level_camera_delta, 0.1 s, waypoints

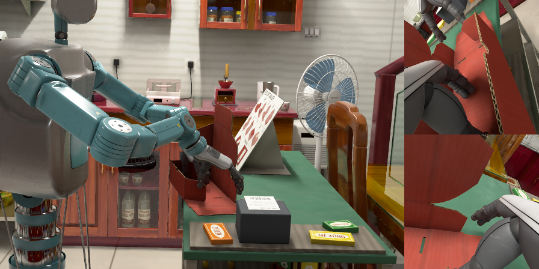R 66 453 1590, 6 95 30, 98 0 -20, 96, tips 16 -10 123, 21 104 125, 4 107 126. L -8 493 1783, 8 100 4, -57 1 82, 74, tips 14 2 124, 20 -87 125, 4 -87 125. Base. Camera 510, 1 19 98, 100 -4 0

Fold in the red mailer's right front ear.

R501501500500500500499t502502501i500502500m500501500 L502499499501500500496t500494500i503500501m500500500 B500500500
